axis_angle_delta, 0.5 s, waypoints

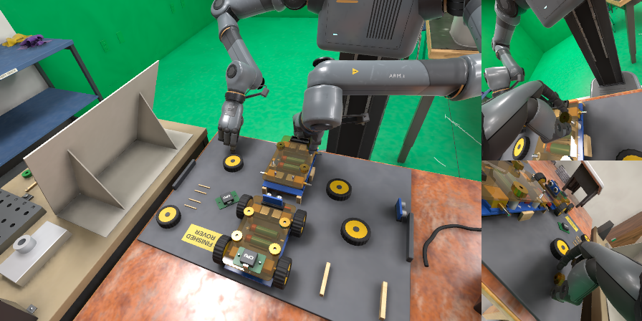R 475 -273 28, 11 -13 -98, 96 28 7, 21, tips 17 21 124, 26 72 125, 6 44 74, -13 41 66. L 455 -19 103, -4 -2 -100, 80 60 -4, 9, tips 16 -27 123, 25 -61 125, 6 -45 63, -14 -42 56. Camera 992 161 595, -56 -45 -69, -53 84 -12

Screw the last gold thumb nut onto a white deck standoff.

right position: 0.3 -0.6 -0.1; rotation: 0.87 0.49 -0.01 34.5; gripper: 2.1; thumb: -0.1 0.0 0.0; index: 0.0 0.0 0.0; middle: 0.0 0.0 0.1; ring: 0.0 0.0 0.0
left position: 0.0 0.0 0.0; gripper: 0.0; thumb: 0.3 -1.3 -0.3; index: -0.1 1.3 -0.4; middle: 0.0 0.0 0.0; ring: 0.0 0.1 0.0
